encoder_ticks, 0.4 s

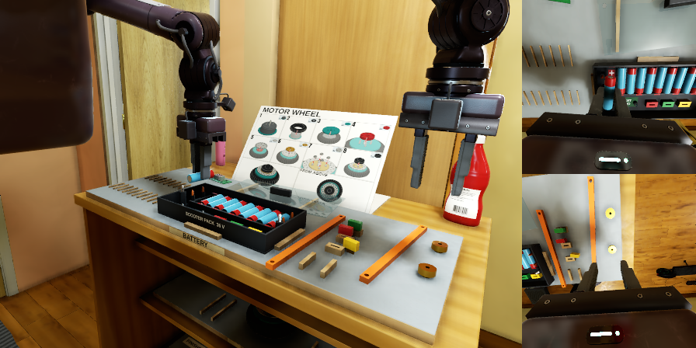R joints 131 57 -138 102 -74 18 129, 474 -351 157, 0 0 -100, 0 -100 0, 40. L joints 104 28 -112 103 -72 8 158, 459 102 92, 0 0 -100, -10 -100 0, 17. Torso joints 799. Base. Camera -25 -410 280, 78 57 -26, 59 -80 3
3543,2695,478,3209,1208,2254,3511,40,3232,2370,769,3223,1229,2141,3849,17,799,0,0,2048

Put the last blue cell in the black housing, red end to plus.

3544,2697,478,3211,1207,2253,3511,40,3181,2348,763,3192,1253,2102,3911,0,799,0,0,2048
